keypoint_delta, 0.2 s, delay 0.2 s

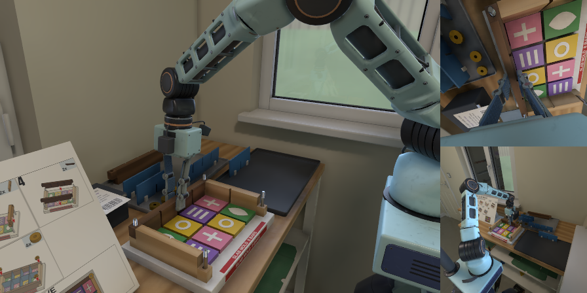R -101 384 658, -5 99 -10, 86 -1 -52, 20. Base. Camera 1237, 1 35 94, 100 -2 0

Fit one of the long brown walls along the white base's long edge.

R500500500491500505509500495 B500500500
